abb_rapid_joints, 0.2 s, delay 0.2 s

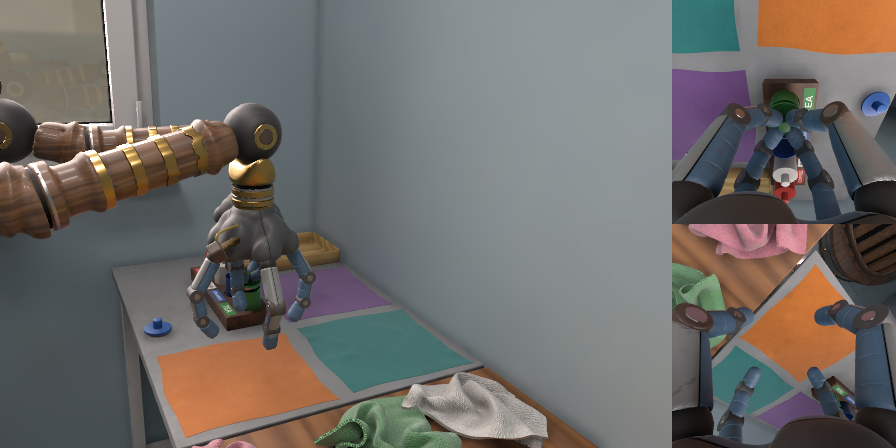R joints -17 11 0 91 0 -102 -81, 602 -80 939, 0 0 -100, -14 99 0, 110, tips 0 -65 179, 65 0 178, 0 65 178, -64 0 179. L joints -2 15 2 79 -1 -93 53, 652 236 883, 0 0 -100, -60 -80 0, 12, tips 0 17 176, 16 0 175, 0 -15 175, -16 0 175. Torso joints 629. Base. Camera 447 -871 1341, 32 90 -30, 95 -33 3
T_ROB_R: MoveAbsJ [-17.5,11.4,0.3,90.9,0.0,-101.9,-81.1], vmax, fine, tool0;
T_ROB_R: g_MoveTo 109.7;
T_ROB_R: Set_thumb [0.0,-64.7,179.0];
T_ROB_R: Set_index [64.6,0.0,178.4];
T_ROB_R: Set_middle [0.0,64.6,178.4];
T_ROB_R: Set_ring [-64.5,0.0,178.9];
T_ROB_L: MoveAbsJ [-2.4,14.6,2.4,78.9,-0.7,-93.4,53.4], vmax, fine, tool0;
T_ROB_L: g_MoveTo 12.2;
T_ROB_L: Set_thumb [0.0,16.8,175.6];
T_ROB_L: Set_index [15.7,-0.1,175.0];
T_ROB_L: Set_middle [-0.1,-15.0,174.6];
T_ROB_L: Set_ring [-15.8,0.0,175.2];
Set_torso [628.7];
Set_base [0.0,0.0,0.0];

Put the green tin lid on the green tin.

T_ROB_R: g_MoveTo 110.0;
T_ROB_R: Set_thumb [0.0,-64.4,178.6];
T_ROB_R: Set_index [65.0,0.0,178.5];
T_ROB_R: Set_middle [0.0,65.0,178.5];
T_ROB_R: Set_ring [-64.3,0.0,178.5];
T_ROB_L: MoveAbsJ [-2.3,14.6,2.4,78.8,-0.7,-93.2,53.3], vmax, fine, tool0;
T_ROB_L: g_MoveTo 0.0;
T_ROB_L: Set_thumb [0.0,9.0,171.2];
T_ROB_L: Set_index [3.3,0.2,168.0];
T_ROB_L: Set_middle [-0.1,-4.4,168.6];
T_ROB_L: Set_ring [-3.3,0.2,168.1];
